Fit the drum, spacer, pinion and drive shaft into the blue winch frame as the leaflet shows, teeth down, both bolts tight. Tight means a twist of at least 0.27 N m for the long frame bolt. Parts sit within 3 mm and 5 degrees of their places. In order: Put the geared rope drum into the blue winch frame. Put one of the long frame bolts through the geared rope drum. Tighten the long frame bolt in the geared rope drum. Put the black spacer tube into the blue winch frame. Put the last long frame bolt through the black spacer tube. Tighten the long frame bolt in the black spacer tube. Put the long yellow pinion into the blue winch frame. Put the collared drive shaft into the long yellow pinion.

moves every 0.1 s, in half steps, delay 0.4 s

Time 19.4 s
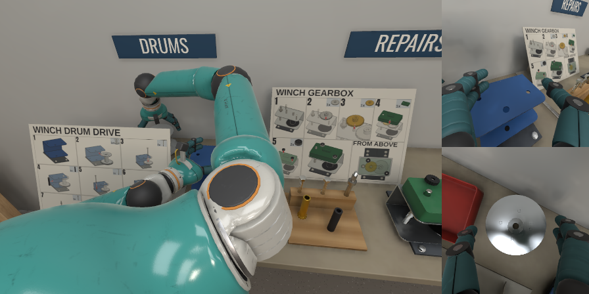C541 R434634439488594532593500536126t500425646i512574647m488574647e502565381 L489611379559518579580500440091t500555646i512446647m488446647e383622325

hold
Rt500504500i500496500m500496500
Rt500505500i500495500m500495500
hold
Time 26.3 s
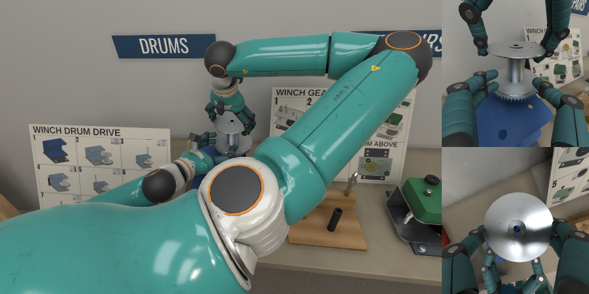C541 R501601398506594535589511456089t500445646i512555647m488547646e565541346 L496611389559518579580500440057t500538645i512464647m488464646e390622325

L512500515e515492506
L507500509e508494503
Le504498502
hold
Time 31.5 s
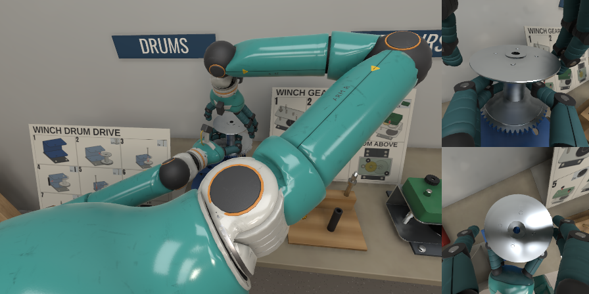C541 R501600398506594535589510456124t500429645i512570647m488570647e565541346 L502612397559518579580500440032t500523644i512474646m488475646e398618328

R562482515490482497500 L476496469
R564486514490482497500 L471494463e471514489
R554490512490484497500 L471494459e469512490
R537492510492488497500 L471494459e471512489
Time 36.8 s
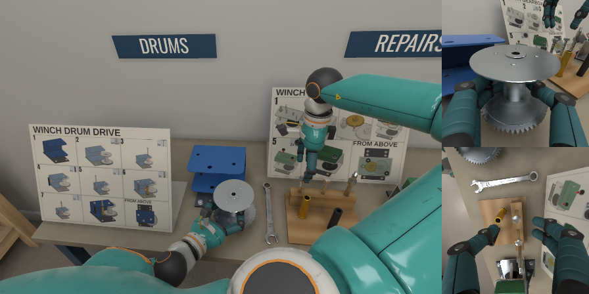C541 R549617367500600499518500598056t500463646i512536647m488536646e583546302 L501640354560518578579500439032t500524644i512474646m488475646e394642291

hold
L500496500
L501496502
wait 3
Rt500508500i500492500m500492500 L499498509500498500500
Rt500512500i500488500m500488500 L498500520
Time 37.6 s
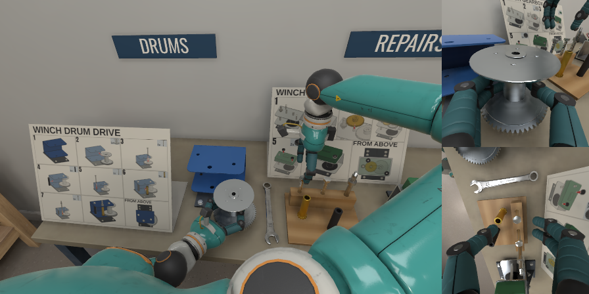C541 R549617367500600500518500598058t500462646i512536647m488537646e583546302 L501640354560518578579500439032t500524644i512474646m488475646e394642291

Rt500512500 L500500525
Rt500510498i500492499m500492499 L500500525
Rt500503500i500497500m500498500 L500498525e501488521
R500502500t500511497i500491498m500492498 L499498528501500502500e501488521
R498510501502494499500t500522492i500483495m500483495 L500498532e509494508
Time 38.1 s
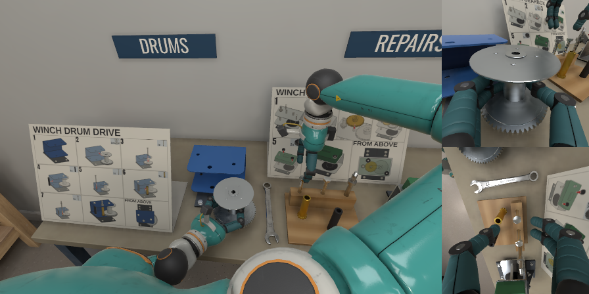C541 R549617367500600500518500598046t500468646i512531647m488531647e583546302 L501640356559518578580500440032t500524644i512474646m488475646e395642291

R498520501503490501500t500498501i500501501m500500501 L501498535e515500499
R500524500501492502500t500490503i500507502m500506502 L501496542e514494510
R501528497500496500500 L501498546e509486522
R500528500 L501496546e509484527
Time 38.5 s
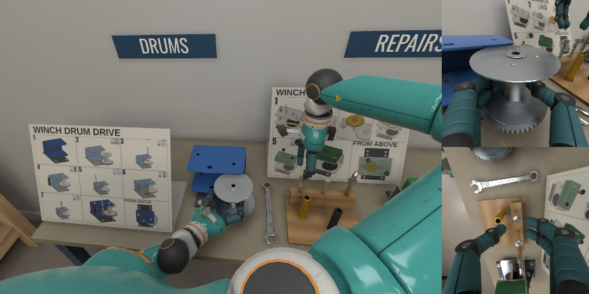C541 R549617367500600500518500598029t500477645i512523646m488524646e583546302 L501641362559519578580501440032t500524644i512474646m488475646e395640295

R497524499 L501496542e508484525
R499514498 L502496531e506488519
L499496523e505490515
L500496519e504492511
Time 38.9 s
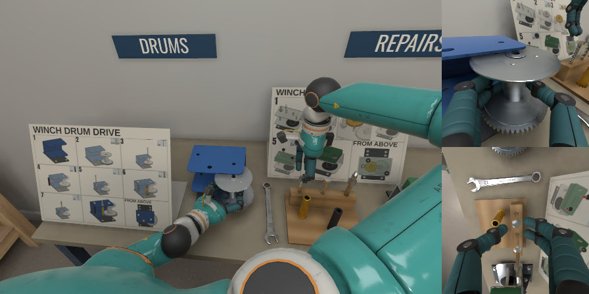C541 R549622368500600501513499599029t500477645i512522646m488522646e583548303 L501641372559519578580501440032t500524644i512474646m488475646e398638297

L499496517e503492509
Le502494506
hold
L499496498t500464482m500533485
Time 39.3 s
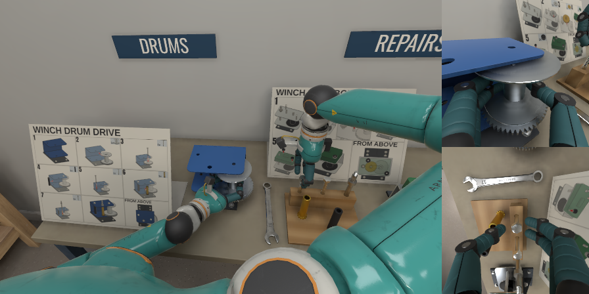C541 R549626368500600501513499599032t500475645i512524647m488524646e583549303 L501641380559519578580501440032t500524644i512474646m488475646e400635302

hold
Rt500504500i500496500m500496500 Lt500466483i500530488m500531486
Rt500505500i500495500m500495500 Lt500471488i500526491m500526489
Rt500505500i500495500 Lt500475490i500524492m500524490
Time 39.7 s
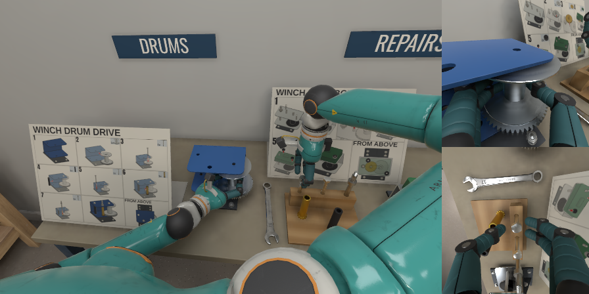C541 R549626368500600501513499599032t500475645i512524647m488524646e583548303 L501641381559519578580501440032t500524644i512474646m488475646e400635303

Rt500505500i500495500m500495500 Lt500477491i500522493m500522491
Rt500505500i500495500m500495500 Lt500478492i500520494m500520492
Rt500505500i500495500m500495500 Lt500479493i500518495m500519493
Rt500505500i500495500m500495500 Lt500480494m500518494
Rt500505500i500495500m500495500 Li500517495
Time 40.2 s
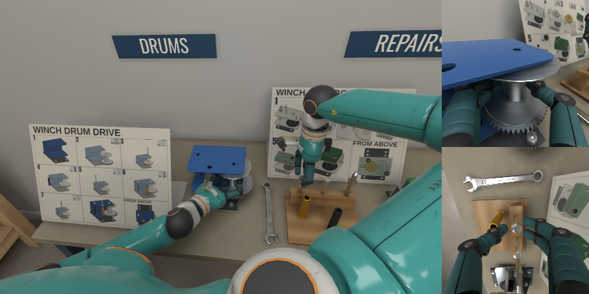C541 R549626368500600501513499599024t500479645i512520647m488520646e583549303 L501641381559519578580501440032t500524645i512474646m488475646e400635303

Rt500505500i500495500m500495500 Lt500480493i500516495m500517494
Rt500499500i500499500m500495500 Lt500480493m500516494
Rm500494500
Ri500501499m500493499
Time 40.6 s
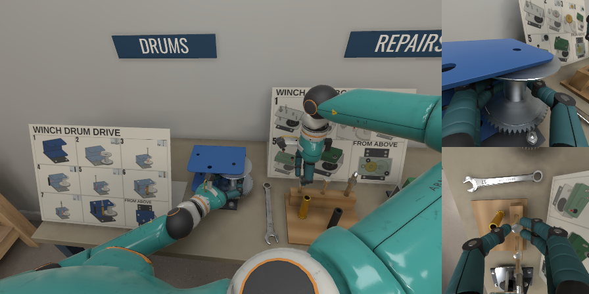C541 R549626368500600501512499599012t500485645i512514647m488515647e583549303 L501641381559519578580501440033t500525645i512475646m488475646e400635303

Rm500493499 Li500515496
Rt500509497i500494498m500494497 Lt500481494m500515495
Rt500516494i500488496m500490495
Rt500519492i500486495m500488494
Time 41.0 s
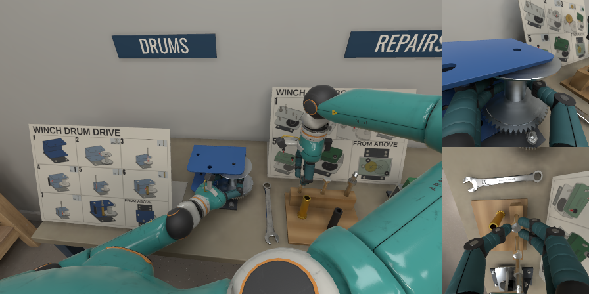C541 R549626368500600501512499599010t500485646i512513647m488511648e583548303 L501641381559519578580501440033t500526646i512475646m488476645e400635303

Rt500514494i500489496m500490495
Rm500489495
R500496500
R500478500 L502498499
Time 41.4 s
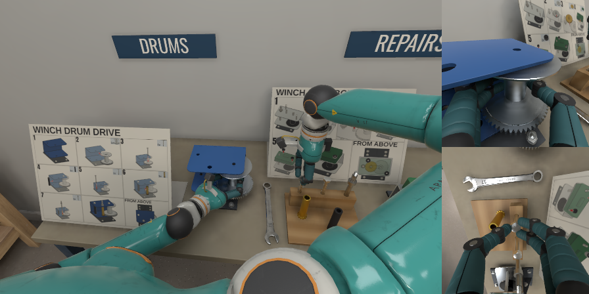C541 R549626368500600501513499599007t500486646i512511646m488508647e583549303 L501641381559519578580501440033t500526646i512475646m488476645e400635303

R498458501
R498440501 L502496499
R500432500t500514494i500488496
R494428502t500516493i500487495m500487494
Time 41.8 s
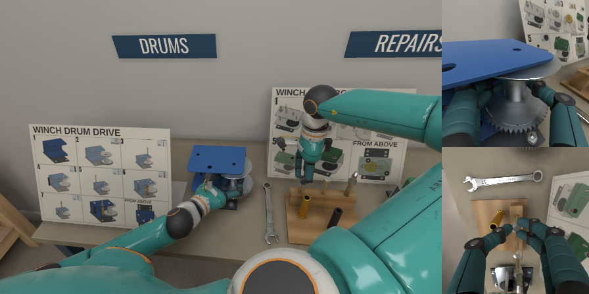C541 R549625368500600501512499599006t500487646i512511646m488508647e583549303 L501641381559519578580501440033t500526646i512475646m488476645e400635303

R483430506t500518491i500486494m500486493
R460436513498504501500t500519491i500485493m500485493e484486527
R435444520498508501500e475484544
R418454527499510498500t500518491e464486556
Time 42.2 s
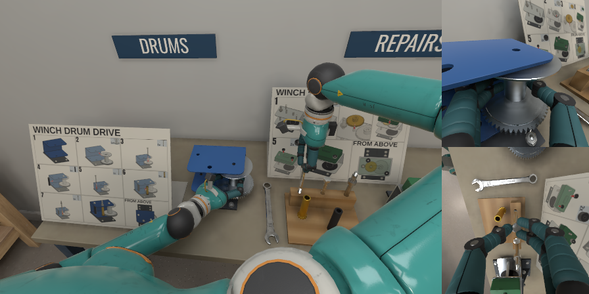C541 R549612368500600501512499599006t500487646i512511647m488508647e583546301 L502641382559519578580501440033t500526646i512475646m488476645e400635303

R410464528499510498500e458490563
R408468528500510500500
R406478529500512500500
R404482530500512500500
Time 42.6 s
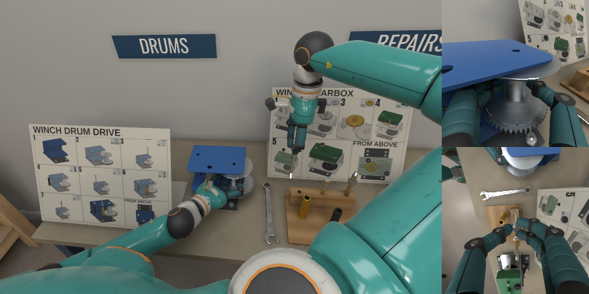C541 R539599371500600500516500599005t500487645i512511646m488508646e580543306 L502641382559519578580501440033t500526646i512475646m488476645e400634302

R404482528500512500500
R417488523500510500500
R435496520501508502500e453492535
R463510510
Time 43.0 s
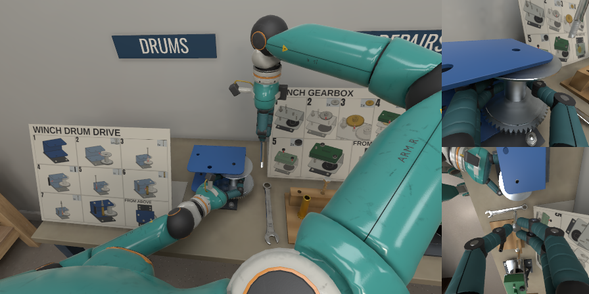C541 R519593377500600500525500597005t500487645i512511646m488508646e569541320 L502641382559519578580501440033t500526646i512475646m488476645e400635303

R488520502
hold
R502504499
hold
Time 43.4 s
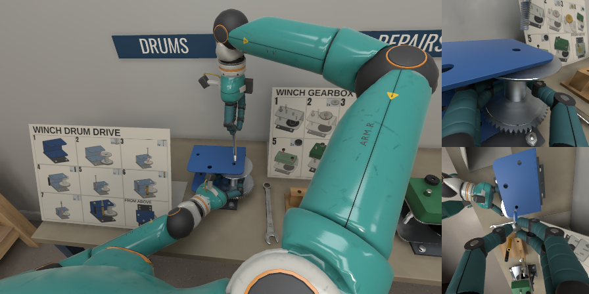C541 R502591382500600499531501595005t500487645i512511646m488508646e557540331 L502641382559519578580501440033t500526646i512475646m488476645e400635303

R499500498
R500500500
R503506503
R504514507
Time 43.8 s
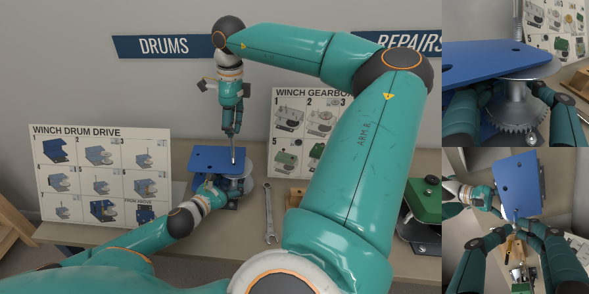C541 R502594383499600500531500595005t500487645i512511646m488508646e556541331 L502641382559519578580501440033t500526646i512475646m488476645e400635303

R502516506 Lt500480493i500514496m500514496
R501516502
R499514498
R499512498
R499508498i500484493m500486494
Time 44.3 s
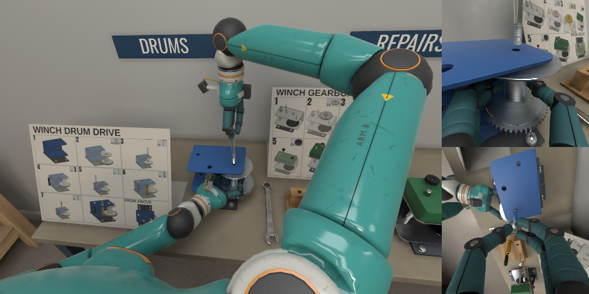C541 R502596383499600500531501595005t500487645i512511646m488508646e556541332 L502641382559519578580501440033t500526646i512475646m488476645e400635303

hold
hold
hold
R501516497
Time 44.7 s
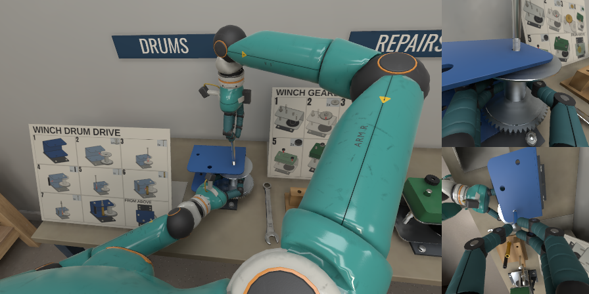C541 R502599384499600500531500595005t500487645i512511646m488508647e556543332 L502641382559519578580501440033t500525646i512475646m488475646e400635303

R501532496
R500542494
R500544494
R501548496
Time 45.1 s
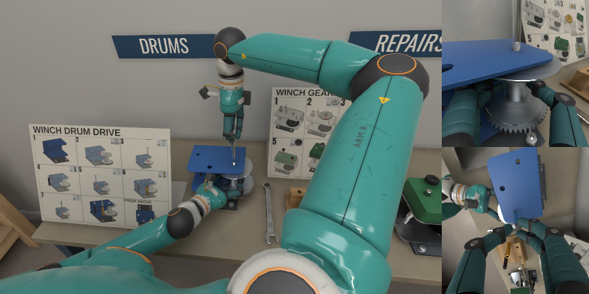C541 R502600384499600500531500595005t500487645i512511646m488508647e556543332 L502641382559519578580501440033t500525646i512475646m488475646e400635303

R501548496
R499542496
R499534498
R499526498
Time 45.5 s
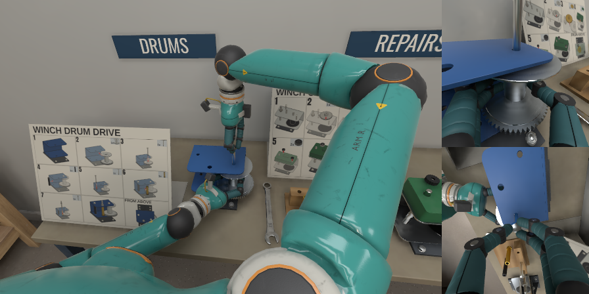C541 R502609383500600500531500595005t500487645i512511646m488508647e558547332 L502641382559519578580501440033t500525646i512475646m488475646e400635303

R499520498
R499516498
R499512498
R499508498
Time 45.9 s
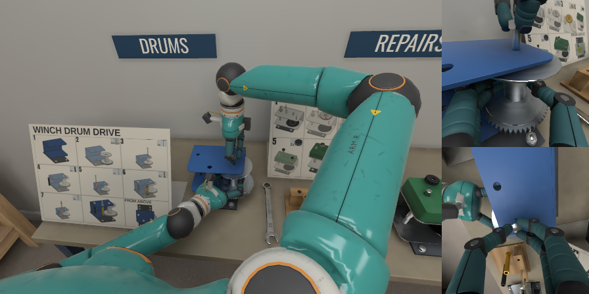C541 R502618383500600500531500595005t500487645i512511646m488508647e558551333 L502641382559519578580501440033t500525646i512475646m488475646e400635303

hold
hold
R501500497499544498500t500515493i500485493m500489495e496492501 L502500499t500490497i500507498m500507498
R501500496499588498500t500513494i500486494m500490496 Lt500501500i500501500m500501500
